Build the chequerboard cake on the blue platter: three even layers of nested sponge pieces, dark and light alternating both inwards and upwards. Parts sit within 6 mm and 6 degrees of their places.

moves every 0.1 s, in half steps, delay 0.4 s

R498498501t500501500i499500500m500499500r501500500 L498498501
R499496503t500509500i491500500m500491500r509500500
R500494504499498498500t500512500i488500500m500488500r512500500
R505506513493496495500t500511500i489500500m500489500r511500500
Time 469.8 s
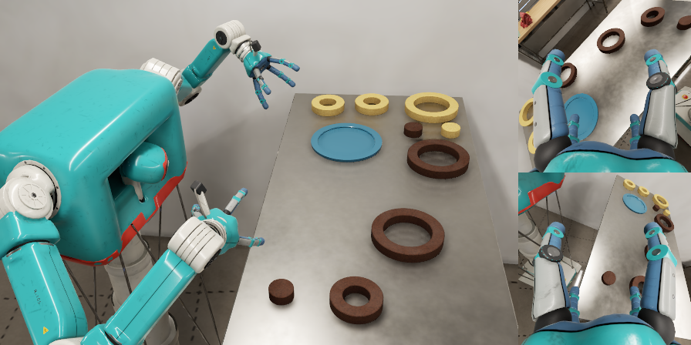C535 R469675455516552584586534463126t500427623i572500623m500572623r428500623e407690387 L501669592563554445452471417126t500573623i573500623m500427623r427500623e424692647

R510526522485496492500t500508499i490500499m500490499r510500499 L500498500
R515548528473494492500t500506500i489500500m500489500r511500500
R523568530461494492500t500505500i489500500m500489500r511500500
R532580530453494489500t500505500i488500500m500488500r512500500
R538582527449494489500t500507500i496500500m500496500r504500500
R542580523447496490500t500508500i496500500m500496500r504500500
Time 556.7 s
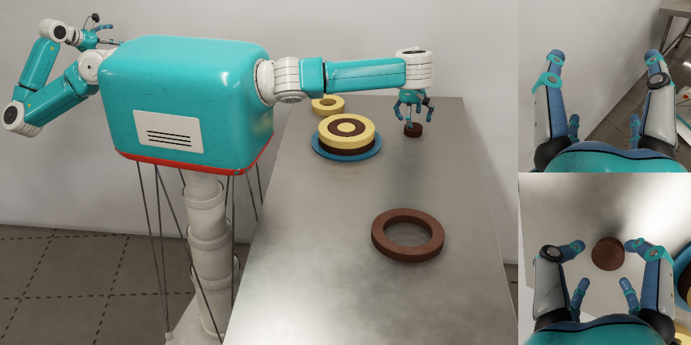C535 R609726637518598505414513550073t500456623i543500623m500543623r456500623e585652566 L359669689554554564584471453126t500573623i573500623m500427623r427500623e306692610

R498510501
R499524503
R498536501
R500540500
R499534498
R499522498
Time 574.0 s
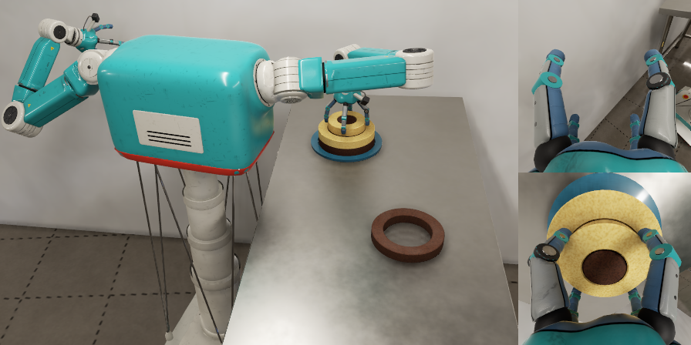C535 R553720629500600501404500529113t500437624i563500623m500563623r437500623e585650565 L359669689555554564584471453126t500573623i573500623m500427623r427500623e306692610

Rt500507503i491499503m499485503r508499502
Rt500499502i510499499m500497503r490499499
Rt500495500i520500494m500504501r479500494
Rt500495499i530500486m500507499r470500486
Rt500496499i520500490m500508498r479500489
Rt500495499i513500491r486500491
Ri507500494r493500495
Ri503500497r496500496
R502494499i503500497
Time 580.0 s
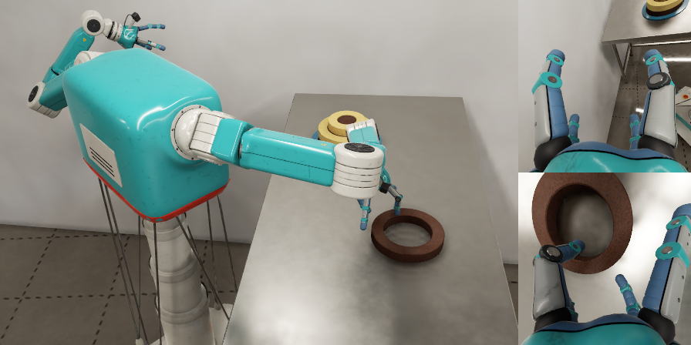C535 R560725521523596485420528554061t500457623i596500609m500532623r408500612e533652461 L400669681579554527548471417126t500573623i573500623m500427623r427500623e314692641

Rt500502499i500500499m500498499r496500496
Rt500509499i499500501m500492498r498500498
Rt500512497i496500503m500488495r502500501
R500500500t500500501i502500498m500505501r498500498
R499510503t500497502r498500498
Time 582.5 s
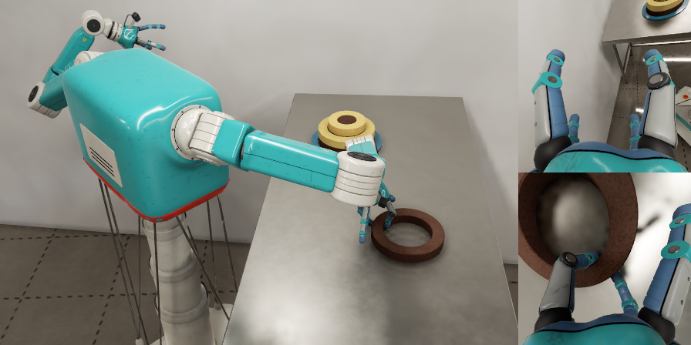C535 R560736521523596485420528554027t500479624i596500608m500520624r404500608e533658463 L400669681579554527548471417126t500573623i573500623m500427623r427500623e314692641

Rt500518491i495500504r505500504
R500488500i495500504r505500504
R499472503498496501500i495500504r505500504
R496454518496490502500i494500504r506500504
R491444542496480502500i494500504r506500504
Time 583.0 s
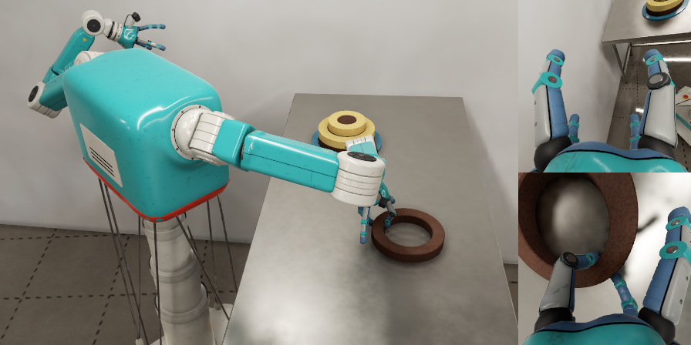C535 R560736521523596485420527554024t500480623i592500611m500518623r408500612e533658463 L400669681579554527548471417126t500573623i573500623m500427623r427500623e314692641

R486442567497472504500i494500503r506500504
R482450585498470505500i494500503r506500503
R479460596500468504500i494500503r506500503
R478466598501468502500e524504573
R478468597503468501500i497500502r504500502
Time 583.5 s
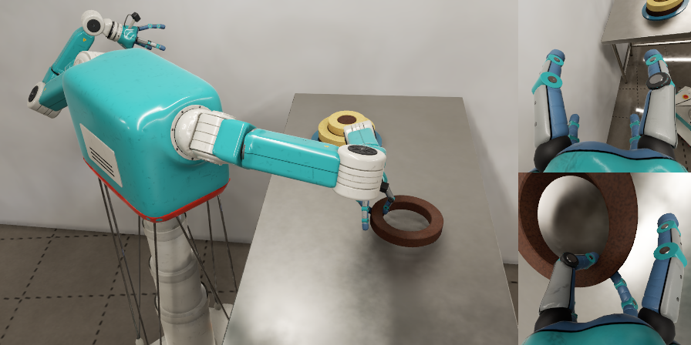C535 R559727527523596486415527545024t500480623i585500617m500518623r416500617e534656465 L400669681579554528548471417126t500573623i573500623m500427623r427500623e314692641

R479468596503468501500i497500502
R480468597505466502500
R480468597505466502500
R478468598506468499500
R478468597505468497500
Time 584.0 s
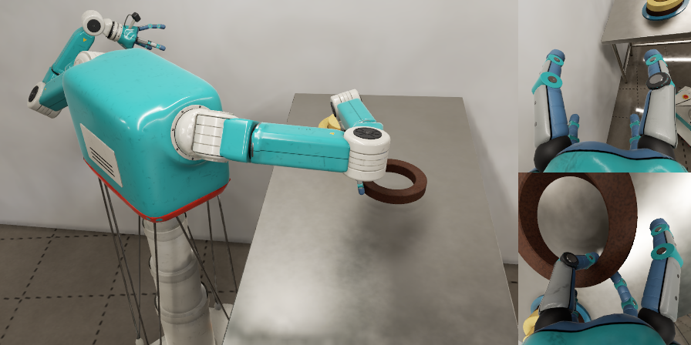C535 R553717553523597493404524518024t500480623i578500620m500518623r423500621e540657482 L400669681579554528548471417126t500573623i573500623m500427623r427500623e314692641

R478466597505468497500
R478466597505466497500
R478468597505466497500
R479468596503468496500
R479474596502468495500
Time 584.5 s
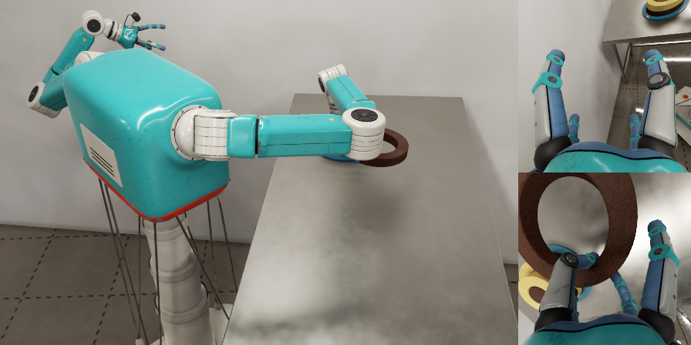C535 R547709579523597504403523488024t500480623i576500622m500518623r424500622e542657503 L400669681579554528548471417126t500573623i573500623m500427623r427500623e314692641

R479484596502470495500
R481502581500472496500
R484522559498476496500
R491532534498484496500
R496530514501490497500
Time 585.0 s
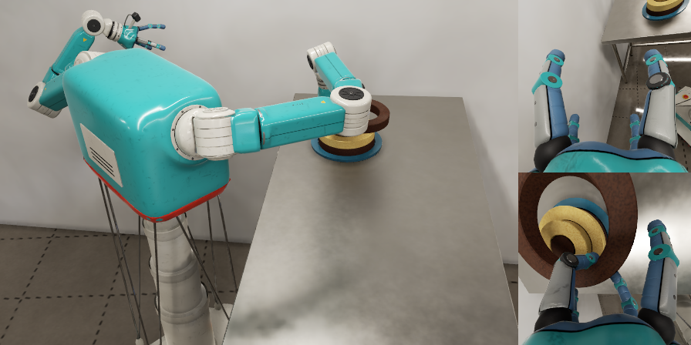C535 R541703606523597513412526460024t500480623i576500622m500518623r424500622e539655524 L400669681579554528548471417126t500573623i573500623m500427623r427500623e314692641

R498520501
hold
hold
hold
hold
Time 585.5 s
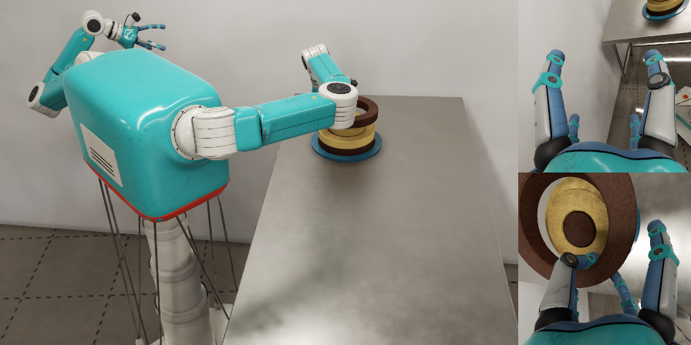C535 R539709617522596515420527446024t500480623i576500622m500518623r424500622e533657537 L400669681579554527548471417126t500573623i573500623m500427623r427500623e314692641

hold
hold
hold
R497498499501500497500
R495502498t500518490i499500500m500478488r501500500
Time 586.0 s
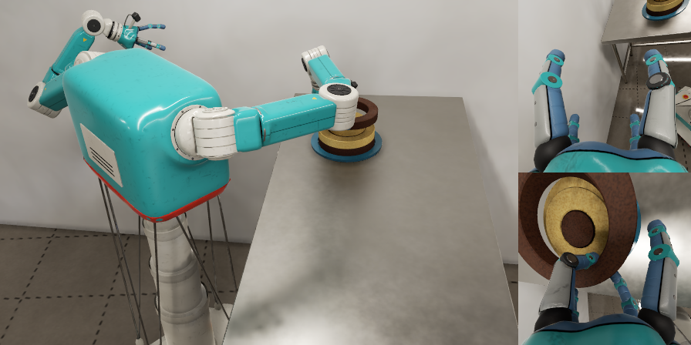C535 R539710617522596515420527446024t500480623i576500622m500518623r424500622e533658537 L400669681579554527548471417126t500573623i573500623m500427623r427500623e314692641

R492504498500500496500
R492506498
R495506498501500497500
R496508497
R499508498
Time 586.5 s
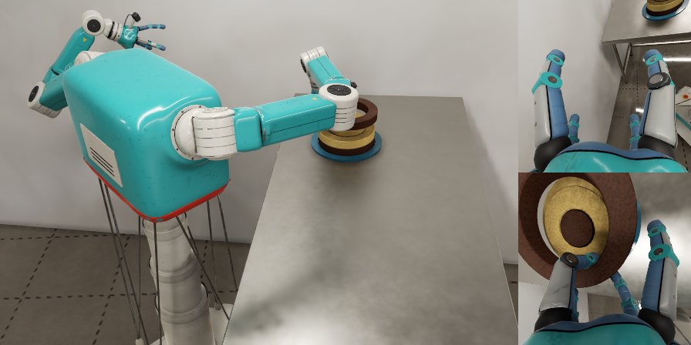C535 R538710617523596515421528446024t500480623i575500622m500518623r425500622e533658536 L400669681579554527548471417126t500573623i573500623m500427623r427500623e314692641

R499508498
R498506501
R498508501
R499508498
R499508498
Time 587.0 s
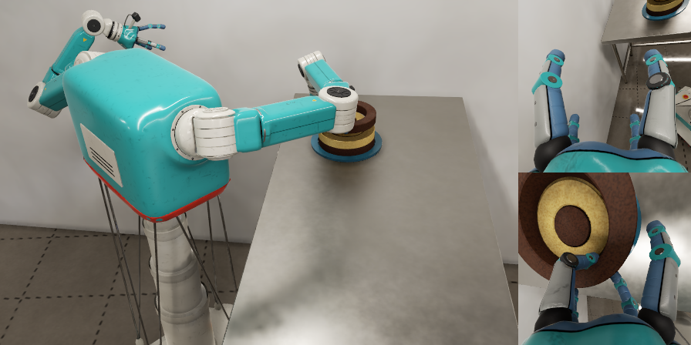C535 R537713617525596515421529446024t500481623i575500622m500518623r425500622e533660536 L400669681579554527548471417126t500573623i573500623m500427623r427500623e314692641

R499506498
R499506498
R500504500
R500504500
R499496498
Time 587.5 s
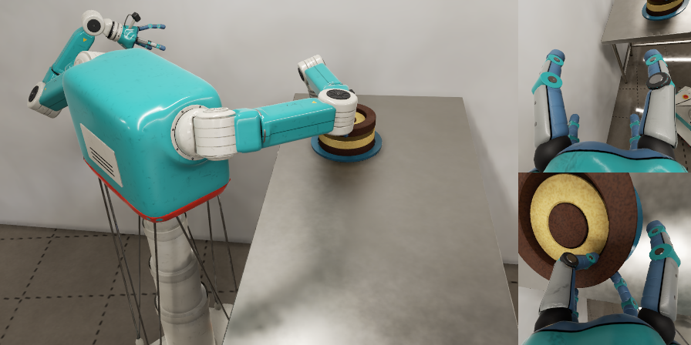C535 R537716617525596515421529446024t500481623i575500622m500518623r425500622e532661537 L400669681579554527548471417126t500573623i573500623m500427623r427500623e314692641

hold
hold
hold
hold
hold
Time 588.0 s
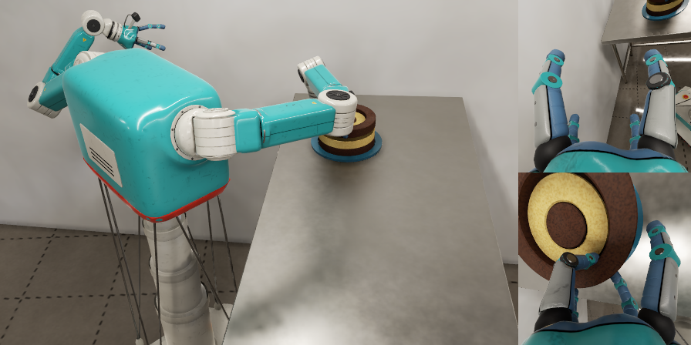C535 R537717617525596515421529446024t500481623i575500622m500518623r425500622e532662536 L400669681579554527548471417126t500573623i573500623m500427623r427500623e314692641

Rt500512494m500485493
R498498501t500503499m500496499
Rt500499500m500501500
Rt500498500m500502500
Rt500497499m500503500
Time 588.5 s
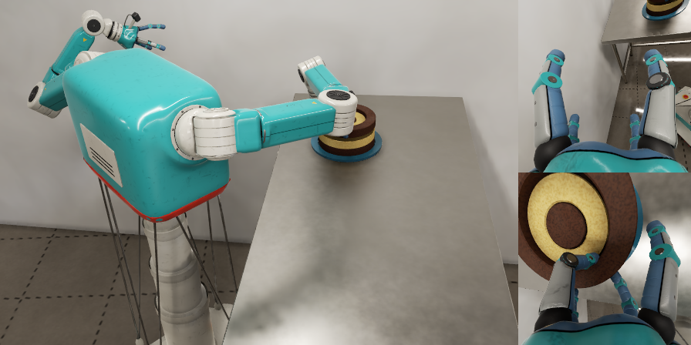C535 R537717617525596515421529446024t500481623i575500622m500518623r425500622e532662536 L400669681579554527548471417126t500573623i573500623m500427623r427500623e314692641

Rt500495499i503500499m500505499r497500499
Rt500494500i512500494m500508500r488500494
Ri514500492m500507500r486500492
Ri515500490r487500492
Ri511500492r489500492
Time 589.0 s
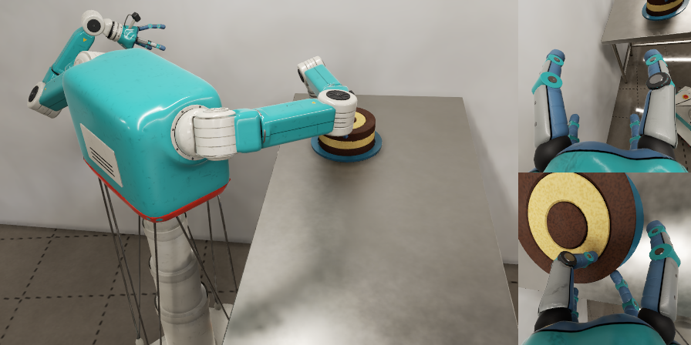C535 R537717617525596515421529446031t500477623i575500622m500521623r425500622e532662537 L400669681579554527548471417126t500573623i573500623m500427623r427500623e314692641

Rt500499500i508500494r492500494
hold
Rr497500497
Ri501500499
hold
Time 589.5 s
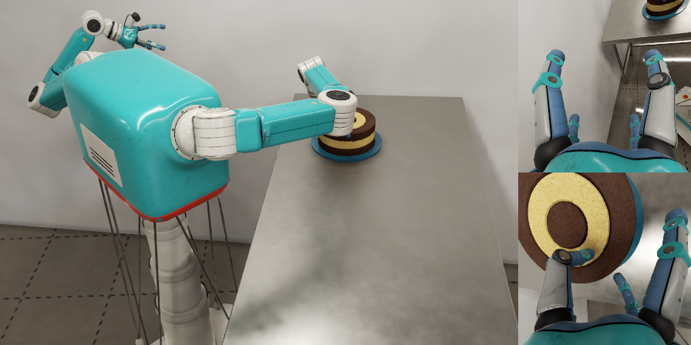C535 R537717617525596515421529446043t500472623i593500611m500529623r408500612e532662537 L400669681579554527548471417126t500573623i573500623m500427623r427500623e314692641

R499492498t500494500m500506500
R499478498t500485500m500514500
R502466495t500478500m500522500
R510462481504502500500t500474500m500526500
R520462462510506501500t500472500m500528500
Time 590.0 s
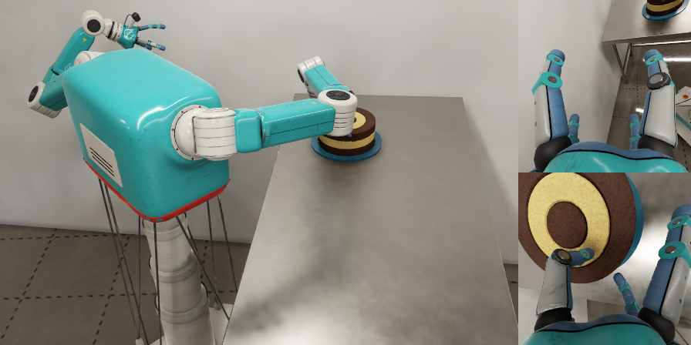C535 R537717617525596515421529446044t500471623i596500609m500529623r404500609e532662537 L400669681579554527548471417126t500573623i573500623m500427623r427500623e314692641

R534466436521510500500t500479500m500523500
R543468420526510497500m500516499
R547472411523512496500t500494499
R549474410517512498500t500496499
R549476410506514499500t500498500
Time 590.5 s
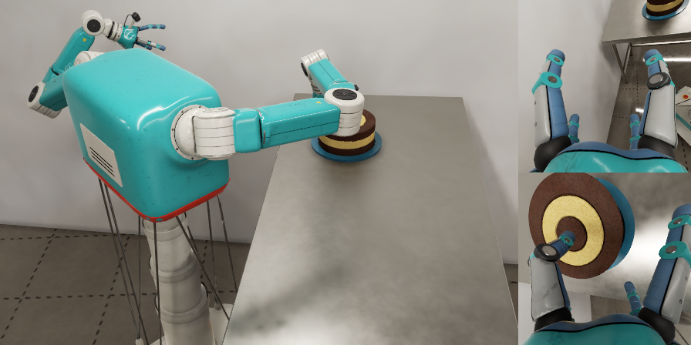C535 R541709612525595520419532450111t500437624i596500609m500561624r404500608e536659531 L400669681579554527548471417126t500573623i573500623m500427623r427500623e314692641

R549476410499516498500
R549476410495516498500
R548474412492516498500
R548476412492516498500
R546478418495514498500
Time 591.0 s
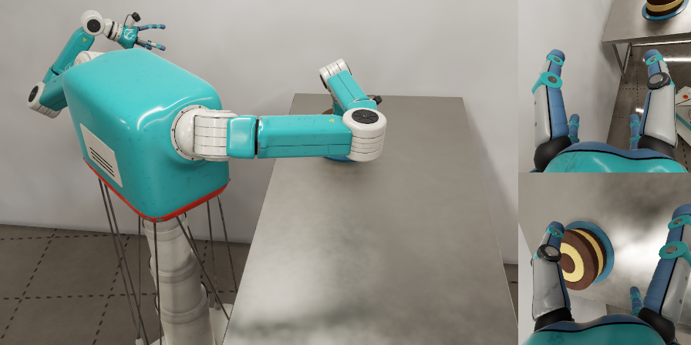C535 R554702588531590531415541466126t500426623i596500609m500573623r404500608e542657501 L400669681579554527548471417126t500573623i573500623m500427623r427500623e314692641

R541484425497512499500
R531492440500510500500
R521500459500508500500
R514504479
R507504492500502500500
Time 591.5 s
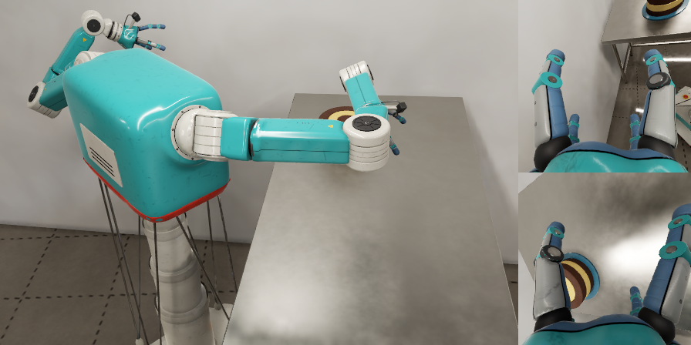C535 R567696565536591522412541476126t500427623i596500609m500573623r404500608e541650482 L400669681579554527548471417126t500573623i573500623m500427623r427500623e314692641

hold
hold
hold
hold
hold
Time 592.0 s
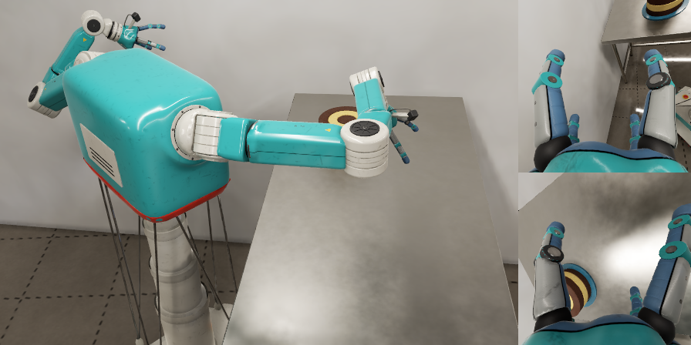C535 R572697557537591520411541480126t500427623i596500609m500573623r404500608e539649475 L400669681579554527548471417126t500573623i573500623m500427623r427500623e314692641

hold
hold
hold
hold
hold
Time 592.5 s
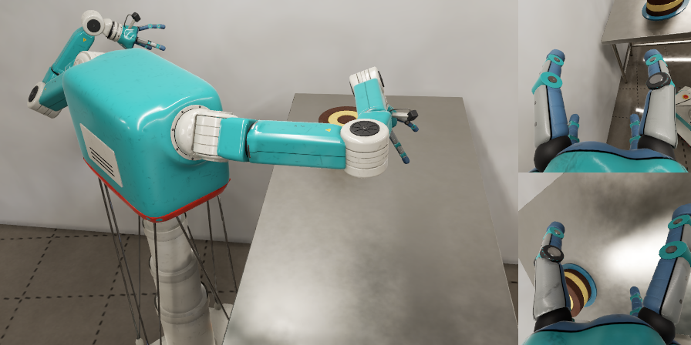C535 R572697557537591520411541480126t500427623i596500609m500573623r404500608e539649475 L400669681579554527548471417126t500573623i573500623m500427623r427500623e314692641

hold
hold
hold
hold
hold
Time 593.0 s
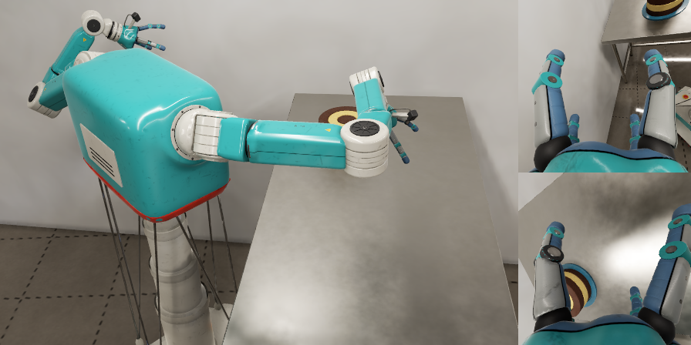C535 R572697557537591520411541480126t500427623i596500609m500573623r404500608e539649475 L400669681579554527548471417126t500573623i573500623m500427623r427500623e314692641

hold
hold
hold
hold
hold
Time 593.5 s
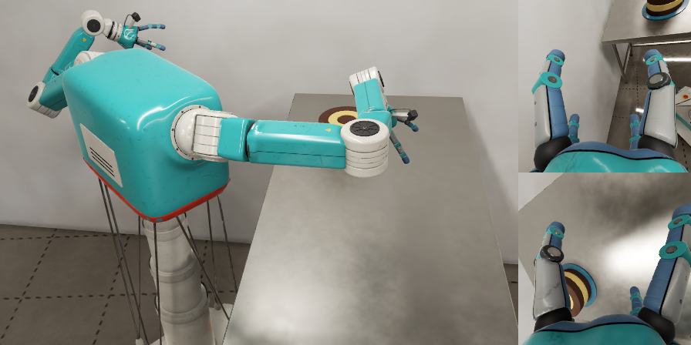C535 R572697557537591520411541480126t500427623i596500609m500573623r404500608e539649475 L400669681579554527548471417126t500573623i573500623m500427623r427500623e314692641

done
